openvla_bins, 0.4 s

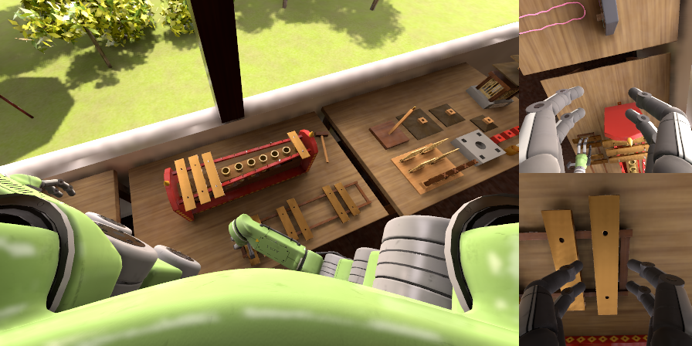R -55 297 841, 0 45 89, -93 33 -17, 63, tips 18 -40 147, 18 40 147, -18 40 146, -18 -40 146. L -598 100 560, 0 45 89, -15 -88 45, 64, tips 18 40 147, 18 -39 146, -18 -39 146, -18 40 146. Base. Head 0 63. Camera 932, 0 -45 -89

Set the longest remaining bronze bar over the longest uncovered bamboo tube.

127 136 142 128 128 128 83 128 138 128 128 119 128 128 118 128 128 138 128 128 128 128 128 128 128 130 128 128 128 128 128 128 128 128 128 128 128 128 128 128 128 128 128
